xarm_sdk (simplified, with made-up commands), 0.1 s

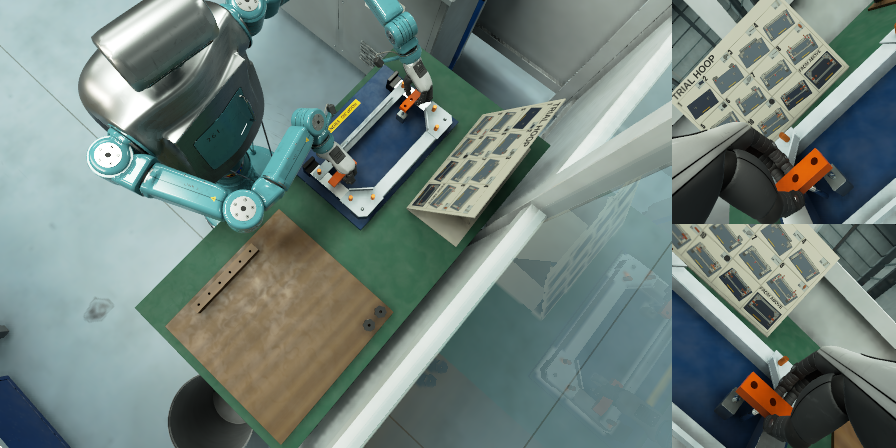R 455 110 98, 0 0 -100, 99 -14 0, 20, tips 16 30 124, 22 65 125, 5 65 125. L 502 437 99, 0 0 -100, -99 14 0, 20, tips 16 -30 124, 21 -65 125, 5 -65 125. Base. Camera 671 -248 1201, -13 19 -97, 83 56 0
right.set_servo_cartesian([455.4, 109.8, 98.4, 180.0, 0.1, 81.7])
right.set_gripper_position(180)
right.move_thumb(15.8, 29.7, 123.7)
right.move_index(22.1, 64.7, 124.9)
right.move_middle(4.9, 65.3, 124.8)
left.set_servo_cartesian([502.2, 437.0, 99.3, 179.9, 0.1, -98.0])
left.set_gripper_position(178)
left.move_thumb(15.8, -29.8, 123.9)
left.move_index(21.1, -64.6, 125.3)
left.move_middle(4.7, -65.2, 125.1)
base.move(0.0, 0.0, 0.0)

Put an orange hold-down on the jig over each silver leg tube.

right.set_servo_cartesian([455.4, 109.8, 97.4, 179.9, 0.0, 81.7])
right.set_gripper_position(50)
right.move_thumb(19.1, 53.1, 114.6)
right.move_index(20.7, 48.1, 119.0)
right.move_middle(4.9, 57.0, 121.7)
left.set_servo_cartesian([501.3, 436.5, 97.3, 179.9, 0.2, -98.0])
left.set_gripper_position(50)
left.move_thumb(18.8, -55.3, 114.1)
left.move_index(20.7, -46.7, 119.1)
left.move_middle(4.8, -56.4, 121.8)
base.move(0.1, -0.3, 0.0)
